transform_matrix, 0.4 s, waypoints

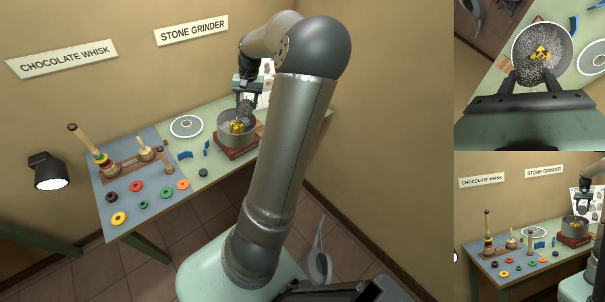R 461 -296 240, -1 -2 -100, 69 72 -2, 57. Camera -4 108 699, 52 -35 -78, -55 -83 0
matrix: -0.720 0.694 -0.012 0.461 0.694 0.720 -0.016 -0.296 -0.003 -0.020 -1.000 0.240; gripper: 0.057

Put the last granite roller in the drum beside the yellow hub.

matrix: -0.251 0.968 -0.006 0.476 0.968 0.251 -0.001 -0.240 0.001 -0.006 -1.000 0.220; gripper: 0.047
